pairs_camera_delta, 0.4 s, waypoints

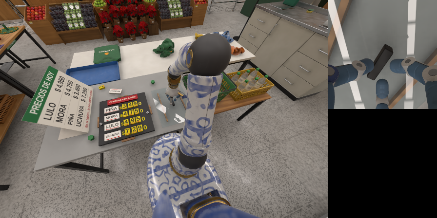R 58 -61 781, 1 54 84, -96 25 -15, 25, tips 0 -22 145, 17 10 145, -18 10 145. Base. Camera 670, 0 -55 -84

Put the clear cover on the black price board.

position x=+0 y=+9 z=+13 rotation rx=-0.1 ry=+0.0 rz=+0.3 grip=+6 thumb thumb_x=+0 thumb_y=-2 thumb_z=+1 index index_x=+3 index_y=+1 index_z=+1 middle middle_x=-2 middle_y=+1 middle_z=+1 | base forward=+0 left=+0 turn_left=+0.0
